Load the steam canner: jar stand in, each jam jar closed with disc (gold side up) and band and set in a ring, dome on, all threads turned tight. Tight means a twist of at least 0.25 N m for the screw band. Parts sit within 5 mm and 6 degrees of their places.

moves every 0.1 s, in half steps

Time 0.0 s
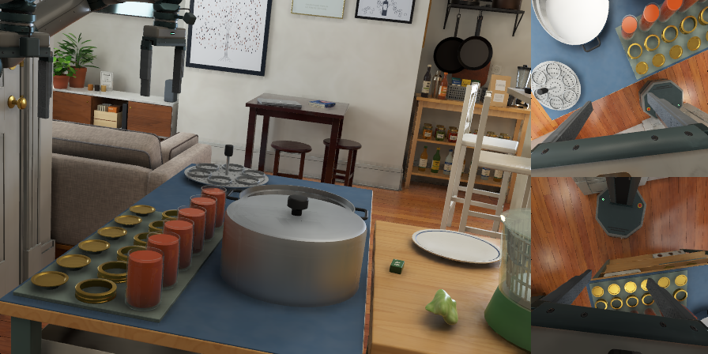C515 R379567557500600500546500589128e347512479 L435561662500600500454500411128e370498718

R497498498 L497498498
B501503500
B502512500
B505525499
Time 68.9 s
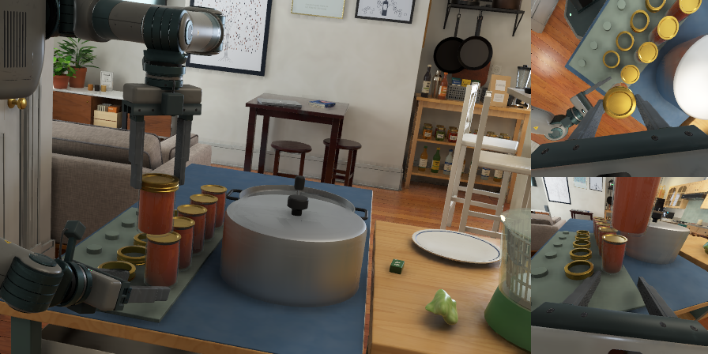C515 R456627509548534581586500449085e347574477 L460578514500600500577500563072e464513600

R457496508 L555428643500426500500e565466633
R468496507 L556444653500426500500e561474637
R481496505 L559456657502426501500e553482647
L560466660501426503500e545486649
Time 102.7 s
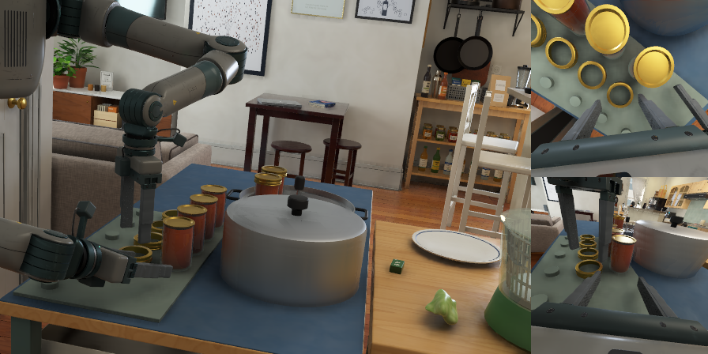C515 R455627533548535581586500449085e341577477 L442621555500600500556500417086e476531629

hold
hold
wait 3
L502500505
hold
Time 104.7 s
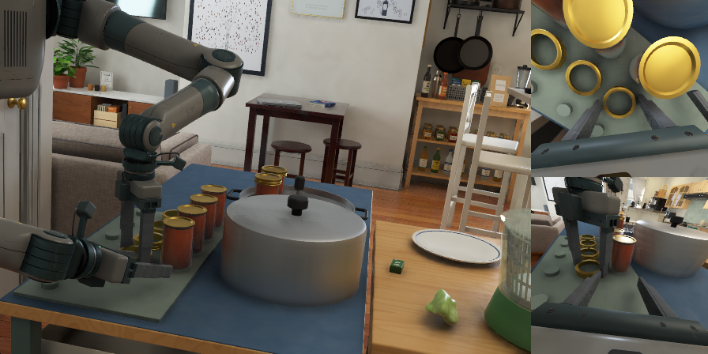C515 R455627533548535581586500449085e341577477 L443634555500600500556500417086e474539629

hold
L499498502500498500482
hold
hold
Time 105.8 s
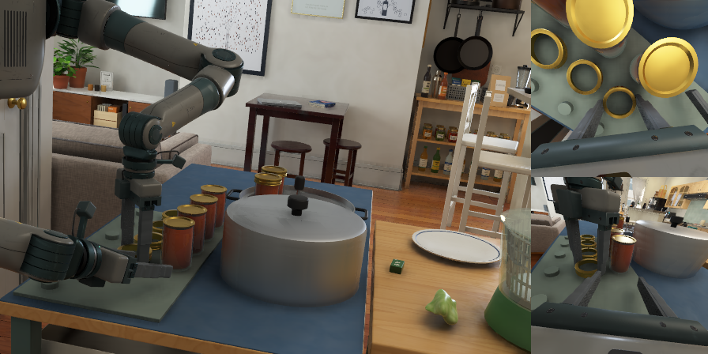C515 R455627533548534581586500449085e341577477 L442632555500600500557500418074e474538629

R528498552 L501396503500498500500e515434506
R541498574 L501368503500494500500e514418503
R550498590 L511352501500486500500e515412511
R554496597 L522350498500478500500e513410514
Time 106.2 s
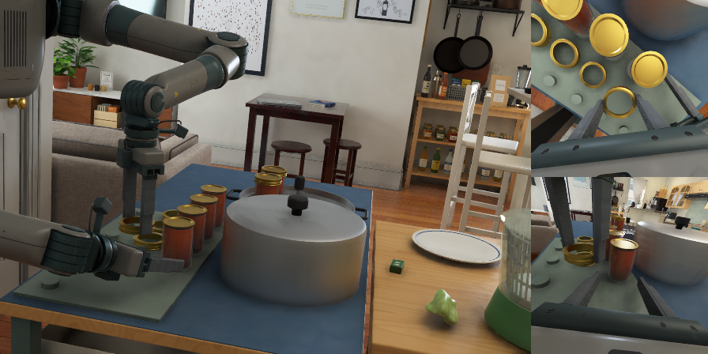C515 R461627543548534581586500449085e347579481 L443614554500600499559499420074e477526630

R545498580 L549374495502470501500
R533496560 L572408490502464501500
R517498535500500500500 L592464487502462501500
R508498518 L597510486500462500500
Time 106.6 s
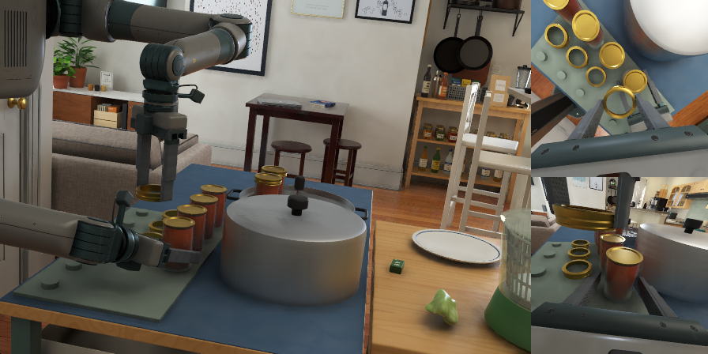C515 R467627554548534581586500449085e354580486 L453597553500600500573500431074e478517633

L582536489498470499500
L559540492498478499500
L532528495
R497498501500500500471
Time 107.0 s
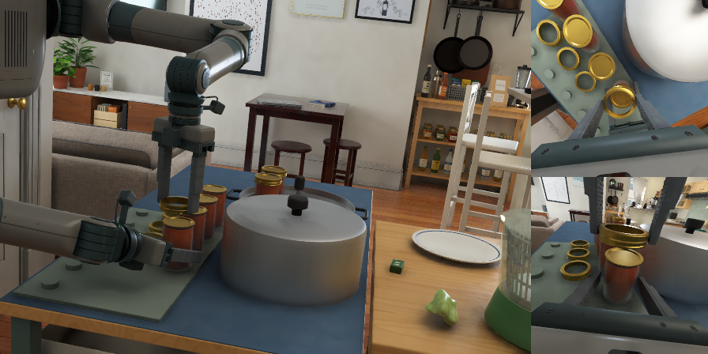C515 R467627554548534581586500449085e354580486 L464603551499600500582501443074e478520634

R497498501
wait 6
R498498503 L497496501
hold
hold
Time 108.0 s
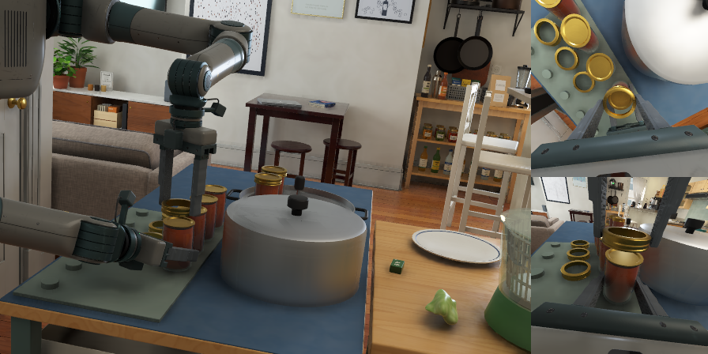C515 R467627554548534581586500449064e354580486 L465604551500600500582500443074e478521634

L497498501
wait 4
L497504501
L498510499
L499520497
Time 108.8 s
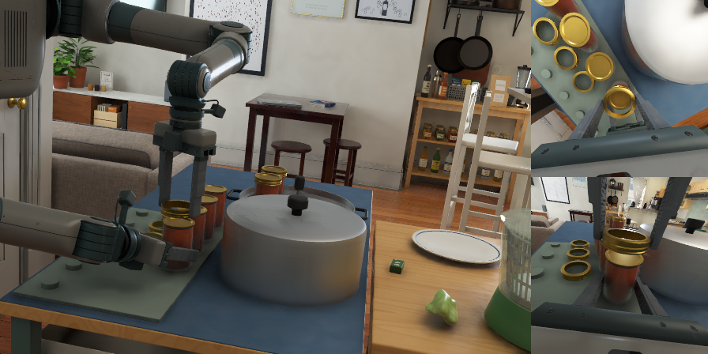C515 R467627554548535581586500449064e354580486 L465605551500600500582500443074e478521634

L501526498
L500530500
L500528500
L497524501e497510489
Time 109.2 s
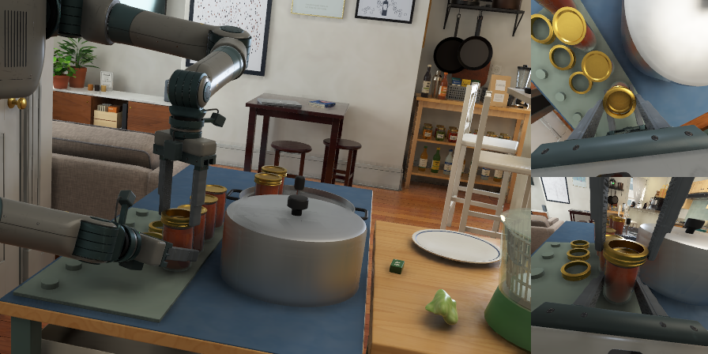C515 R467627554548534581586500449064e354580486 L465609551499600500582500443074e477524634

L497518501498506499500
L497510501499544497500
L497504501498588499500
L498504499500622500500
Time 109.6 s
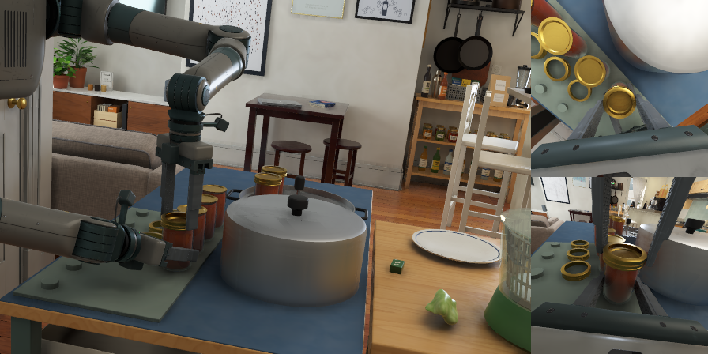C515 R467627554548534581586500449064e354580486 L465611551500600500564500423074e477524633

L498504499500638500500e498498495
L498504499498644499500
L497504501498646499500e499492490
L498504499498648499500
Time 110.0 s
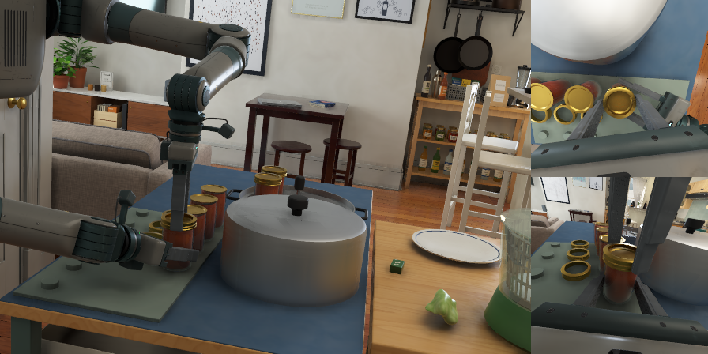C515 R467627554548535581586500449064e354580486 L465611551500600500492500400074e477523633

L498504499498648499500
L498504499498648499500e499496497
L497504501500648500500
L498504499500646500500
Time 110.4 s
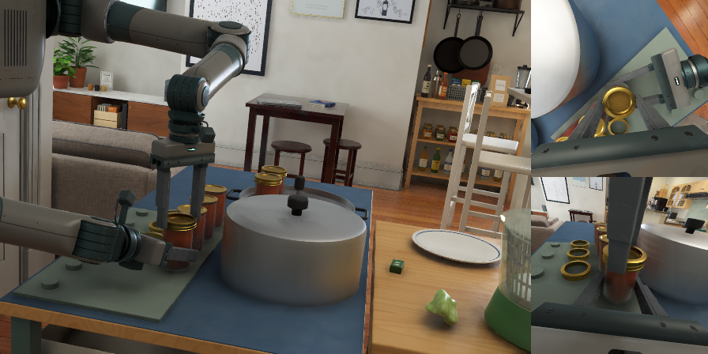C515 R467627554548534581586500449064e354580486 L465611551500600500422500437074e477522632

L498504499500646500500e498498495
L497504501500646500500
L497504501498648499500
L497504501500648500500e499496493
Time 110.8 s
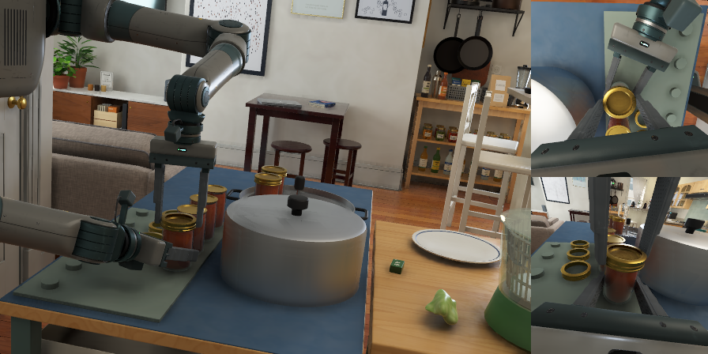C515 R467627554548535581586500449064e354579486 L465611551500600500401500512074e477521632

L498504499500648500500
L498502499500648500500
L498502499500646500500e498498495
L497502501500646500500
